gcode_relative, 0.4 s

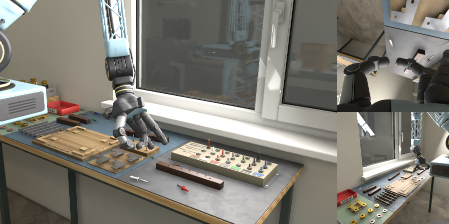R 361 -295 92, -26 -47 -85, 96 -2 -28, 15, tips 0 -20 158, 30 125 156, 0 18 160, -30 125 157. Camera -450 -945 509, 80 53 -27, 55 -83 2

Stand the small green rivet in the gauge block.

G91 G1 X8.8 Y5.2 Z3.7 A8.2 B-1.3 C-4.2 S15.3
